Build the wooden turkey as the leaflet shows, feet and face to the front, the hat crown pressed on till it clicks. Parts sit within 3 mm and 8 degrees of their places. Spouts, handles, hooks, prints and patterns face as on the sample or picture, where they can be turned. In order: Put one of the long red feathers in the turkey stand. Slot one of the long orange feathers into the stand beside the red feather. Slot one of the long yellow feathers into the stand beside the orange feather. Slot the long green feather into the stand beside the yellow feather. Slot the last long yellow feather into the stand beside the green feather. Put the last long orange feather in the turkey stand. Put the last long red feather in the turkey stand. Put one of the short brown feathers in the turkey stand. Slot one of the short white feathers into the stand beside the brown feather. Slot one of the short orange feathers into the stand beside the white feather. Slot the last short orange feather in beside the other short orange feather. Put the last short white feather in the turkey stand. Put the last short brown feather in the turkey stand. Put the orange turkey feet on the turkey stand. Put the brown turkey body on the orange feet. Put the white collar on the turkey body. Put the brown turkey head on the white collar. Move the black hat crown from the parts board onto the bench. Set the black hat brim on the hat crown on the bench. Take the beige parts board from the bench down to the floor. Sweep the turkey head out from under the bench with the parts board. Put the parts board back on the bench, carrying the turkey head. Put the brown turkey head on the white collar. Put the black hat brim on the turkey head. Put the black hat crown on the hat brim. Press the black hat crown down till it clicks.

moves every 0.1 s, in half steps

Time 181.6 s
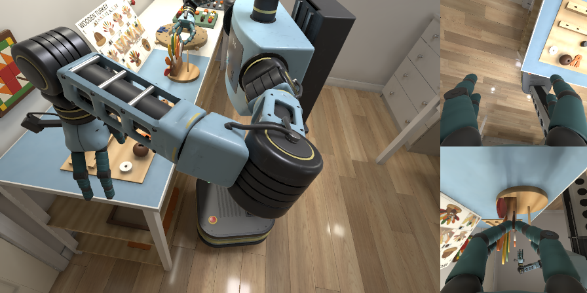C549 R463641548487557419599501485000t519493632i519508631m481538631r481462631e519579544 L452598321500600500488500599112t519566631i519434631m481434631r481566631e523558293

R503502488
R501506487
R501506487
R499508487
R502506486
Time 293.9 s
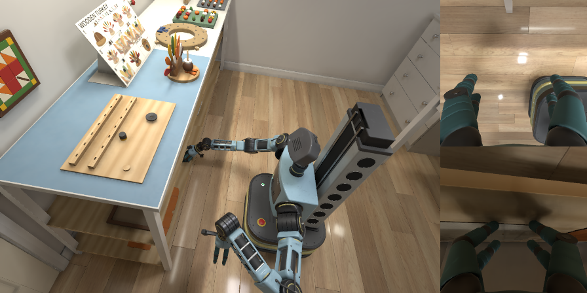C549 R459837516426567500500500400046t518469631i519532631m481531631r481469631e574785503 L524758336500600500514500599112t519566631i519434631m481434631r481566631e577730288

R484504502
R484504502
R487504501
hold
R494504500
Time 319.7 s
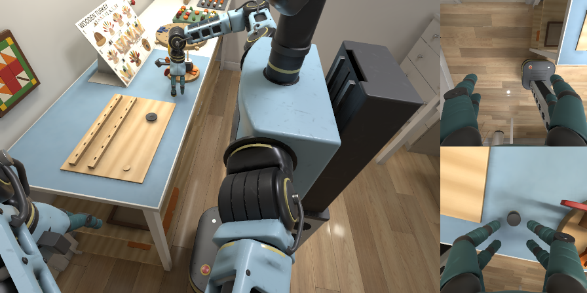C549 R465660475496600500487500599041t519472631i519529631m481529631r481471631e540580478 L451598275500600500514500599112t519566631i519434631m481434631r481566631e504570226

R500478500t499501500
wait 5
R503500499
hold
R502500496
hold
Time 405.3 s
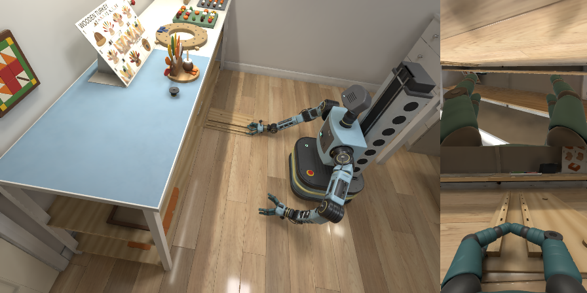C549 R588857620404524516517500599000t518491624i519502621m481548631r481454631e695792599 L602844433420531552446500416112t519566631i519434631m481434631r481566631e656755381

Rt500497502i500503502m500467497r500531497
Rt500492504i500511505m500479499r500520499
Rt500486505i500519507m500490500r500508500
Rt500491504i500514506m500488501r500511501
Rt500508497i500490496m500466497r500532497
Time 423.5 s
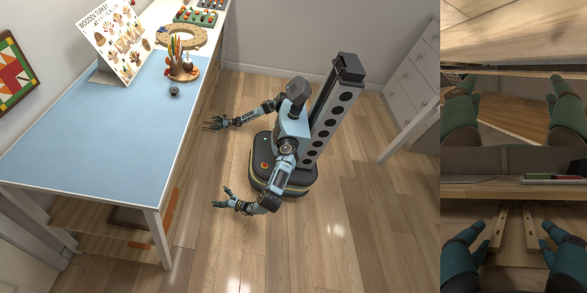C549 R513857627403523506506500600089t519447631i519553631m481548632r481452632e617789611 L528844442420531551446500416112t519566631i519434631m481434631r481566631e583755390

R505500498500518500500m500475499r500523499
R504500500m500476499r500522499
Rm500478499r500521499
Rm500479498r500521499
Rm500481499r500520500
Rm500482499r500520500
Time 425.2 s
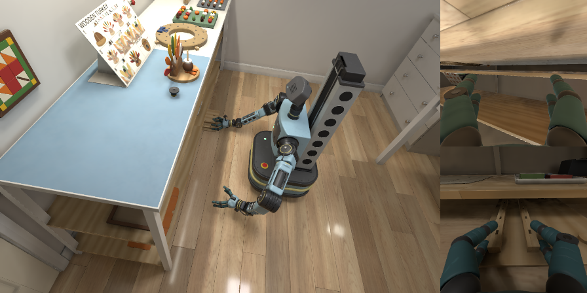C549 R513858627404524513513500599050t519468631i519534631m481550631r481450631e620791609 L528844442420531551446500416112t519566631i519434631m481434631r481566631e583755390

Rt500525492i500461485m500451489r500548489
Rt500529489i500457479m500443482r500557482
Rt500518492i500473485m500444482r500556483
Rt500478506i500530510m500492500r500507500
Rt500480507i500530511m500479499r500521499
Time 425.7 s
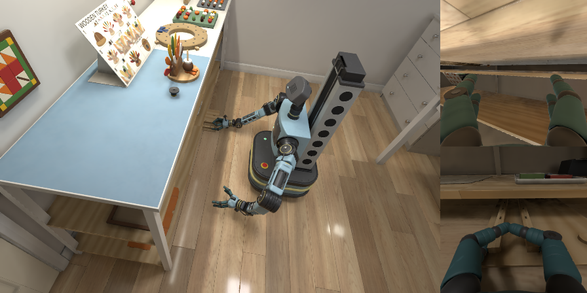C549 R513858627404523513513500599000t519489624i519500620m481547631r481453631e620791609 L528844442420531551446500416112t519566631i519434631m481434631r481566631e583755390

Rm500475499r500525499
Rm500471498r500529498
Rt500499500m500468497r500533497
Rm500465496r500536496
Rm500462495r500539495
Rm500459493r500542493
Rm500456492r500545492
Rm500453490r500548490
Rm500450488r500550488
Rm500447486r500553486
Rm500445484r500555484
Rm500444484r500556484
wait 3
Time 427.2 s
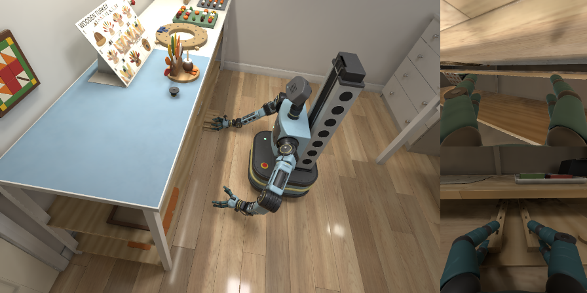C549 R513858627404523513513500599043t519470631i519530631m481547631r481453631e620791609 L528844442420531551446500416112t519566631i519434631m481434631r481566631e583755390

B502500500
B512499500
B528497500
B542496501
B546496501
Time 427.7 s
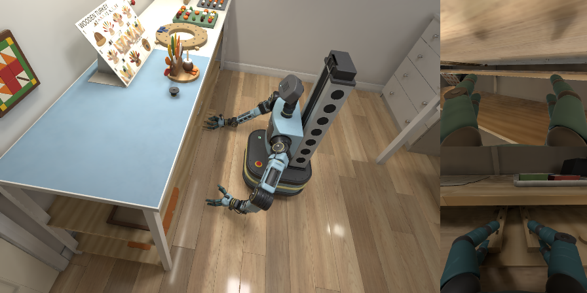C549 R504858629404524513513500599043t519470631i519530631m481547631r481453631e611791611 L519844444420531551446500416112t519566631i519434631m481434631r481566631e573755392

B540496500
B526497500
hold
hold
hold
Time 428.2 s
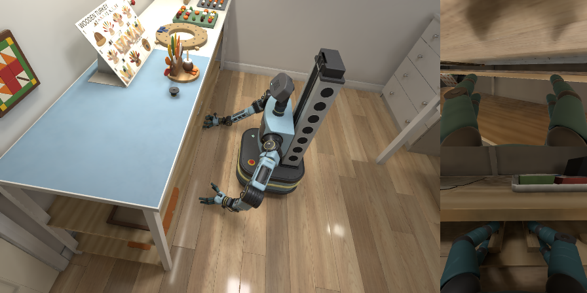C549 R492858632404524513513500599043t519470631i519530631m481547631r481453631e599791614 L507844447420531551446500416112t519566631i519434631m481434631r481566631e562755395

hold
hold
R500500500500500500500
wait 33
R500500500500498500500
R500500500500494500500
R498498499500492500500
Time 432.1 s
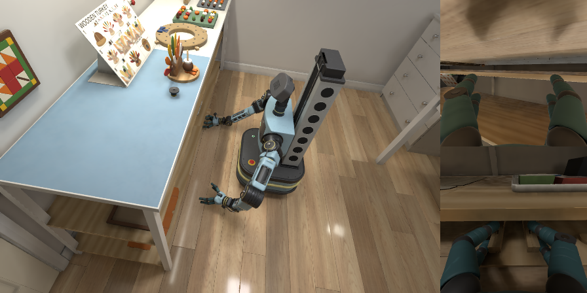C549 R492858632404524513513500599043t519470631i519530631m481547631r481453631e599791614 L508844447420531551446500416112t519566631i519434631m481434631r481566631e562755395

R499498497500492500500
R497498497500492500500
R497500497500490500500
R497500497500488500500
R497498497500488500500
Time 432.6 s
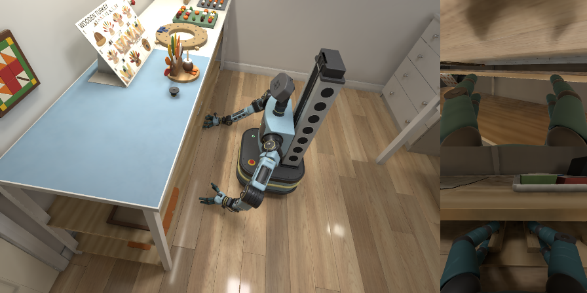C549 R492858632403524510510500599043t519470631i519530631m481547631r481453632e598790615 L508844447420531551446500416112t519566631i519434631m481434631r481566631e562755395

R495498496500486500500
R496498494499486502500
R496498494501484503500r500555483
R496498494501484503500
R496498494502484501500
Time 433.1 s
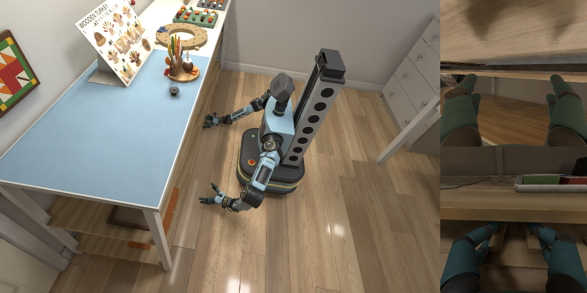C549 R492858632403523506506500600043t519470631i519530631m481548631r481454632e596789616 L508844447420531551446500416112t519566631i519434631m481434631r481566631e562755395

R496498494500484500500
R497498492500484500500
R497498492500484500500
hold
hold
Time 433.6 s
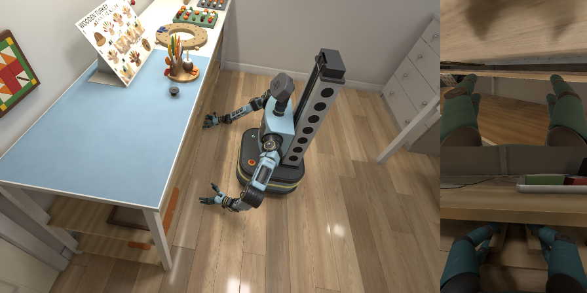C549 R491858631403524502502500600043t519470631i519530631m481549631r481455632e594788617 L508844447420531551446500416112t519566631i519434631m481434631r481566631e562755395

hold
hold
hold
hold
hold
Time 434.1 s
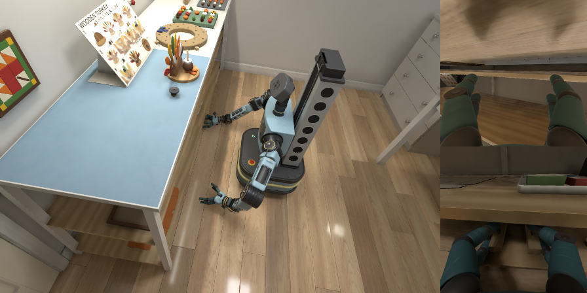C549 R491858631403524500500500600043t519470631i519530631m481549631r481455632e593788617 L508844447420531551446500416112t519566631i519434631m481434631r481566631e562755395

hold
hold
hold
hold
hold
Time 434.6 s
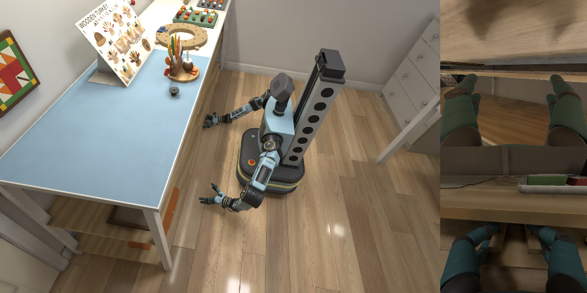C549 R491858631403524500500500600043t519470631i519530631m481549631r481455632e593788617 L508844447420531551446500416112t519566631i519434631m481434631r481566631e562755395

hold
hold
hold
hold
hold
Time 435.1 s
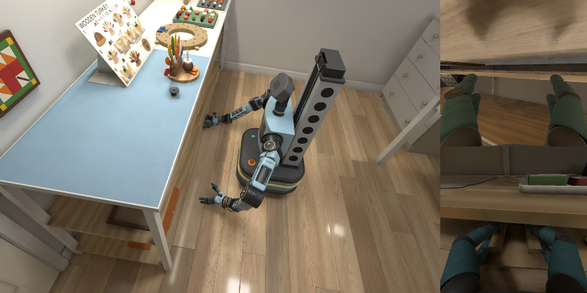C549 R491858631403524499499500600043t519470631i519530631m481549631r481455632e593788617 L508844447420531551446500416112t519566631i519434631m481434631r481566631e562755395

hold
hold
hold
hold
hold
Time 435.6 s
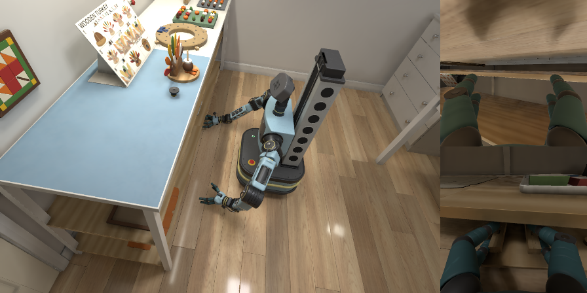C549 R491858631403524498498500600043t519470631i519530631m481549631r481455632e593788617 L508844447420531551446500416112t519566631i519434631m481434631r481566631e562755395

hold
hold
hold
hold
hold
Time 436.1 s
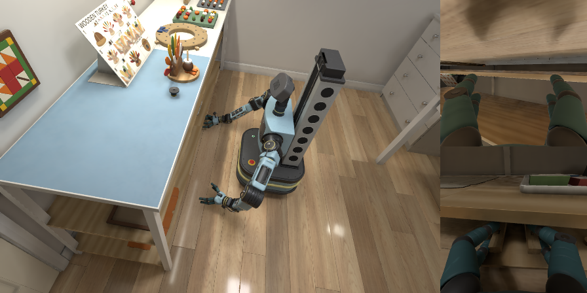C549 R491858630403524498498500600043t519470631i519530631m481549631r481455632e593788617 L508844447420531551446500416112t519566631i519434631m481434631r481566631e562755395

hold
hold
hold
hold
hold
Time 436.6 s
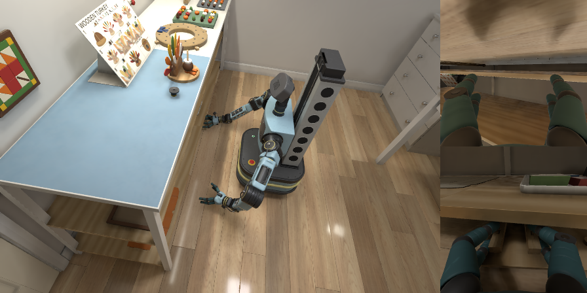C549 R491858630403524497497500600043t519470631i519530631m481549631r481455632e593787617 L508844447420531551446500416112t519566631i519434631m481434631r481566631e562755395

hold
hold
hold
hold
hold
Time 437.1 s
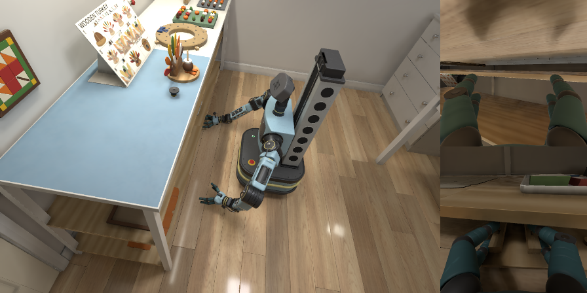C549 R491858630403524497497500600043t519470631i519530631m481549631r481455632e593787617 L508844447420531551446500416112t519566631i519434631m481434631r481566631e562755395

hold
R501498498500496500500
hold
R501498498502494501500
R501498498502494501500
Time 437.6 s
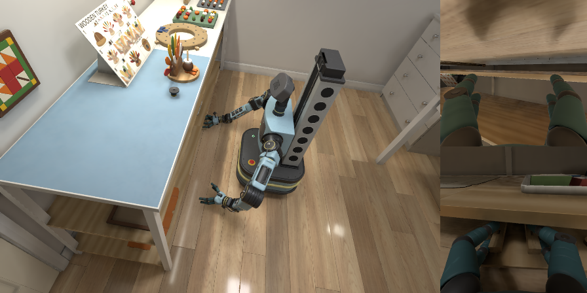C549 R491858630403524496496500600043t519470631i519530631m481549631r481455632e593787617 L508844447420531551446500416112t519566631i519434631m481434631r481566631e562755395

R501498498500492500500
R502496496500492500500
R502496496500492500500
R502496496502492501500
R502496496500492500500
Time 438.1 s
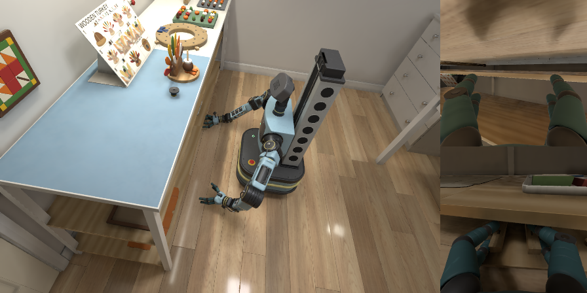C549 R491858630403524493493500600043t519470631i519530631m481549631r481455632e592787618 L508844447420531551446500416112t519566631i519434631m481434631r481566631e562755395

R502496496500490500500
hold
hold
hold
hold
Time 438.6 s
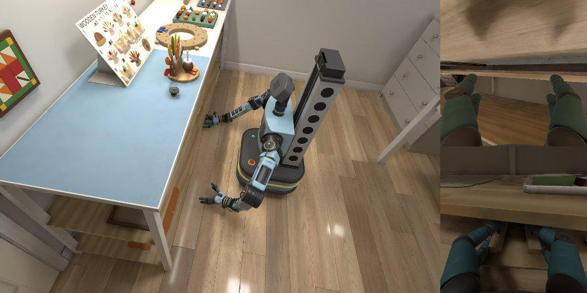C549 R491858630403524492492500600043t519470631i519530631m481549631r481455632e592786618 L508844447420531551446500416112t519566631i519434631m481434631r481566631e562755395

hold
hold
hold
hold
hold
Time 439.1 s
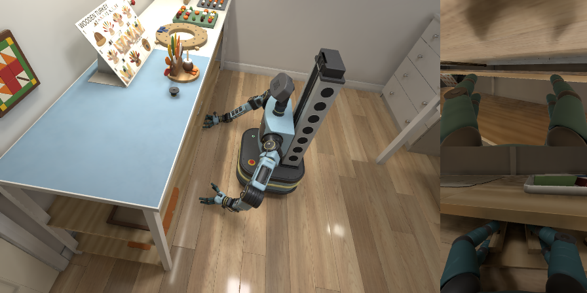C549 R491858630403524491491500600043t519470631i519530631m481549631r481455632e591786618 L508844447420531551446500416112t519566631i519434631m481434631r481566631e562755395

hold
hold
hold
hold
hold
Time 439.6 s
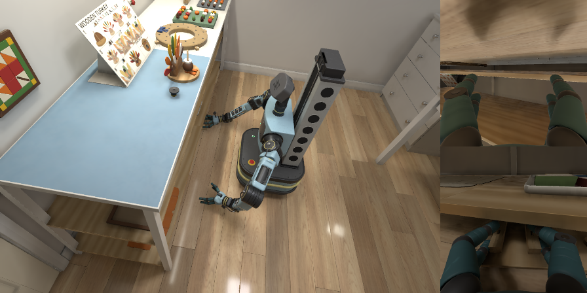C549 R491857630403524490490500600043t519470631i519530631m481549631r481455632e591786618 L508844447420531551446500416112t519566631i519434631m481434631r481566631e562755395

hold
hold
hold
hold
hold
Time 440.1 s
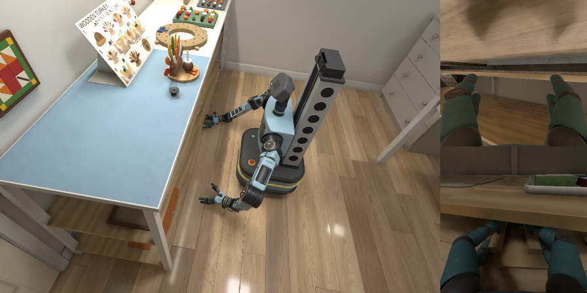C549 R491857630403524490490500599043t519470631i519530631m481549631r481455632e591786618 L508844447420531551446500416112t519566631i519434631m481434631r481566631e562755395

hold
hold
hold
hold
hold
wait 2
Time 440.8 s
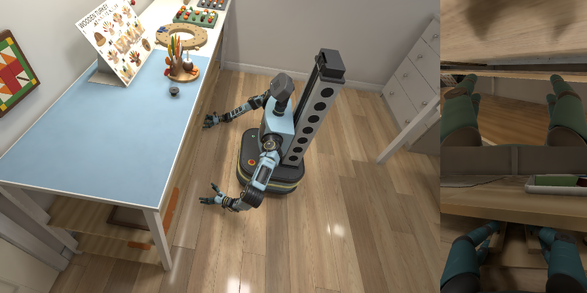C549 R491857630403524490490500599043t519470631i519530631m481549631r481455632e591786618 L508844447420531551446500416112t519566631i519434631m481434631r481566631e562755395

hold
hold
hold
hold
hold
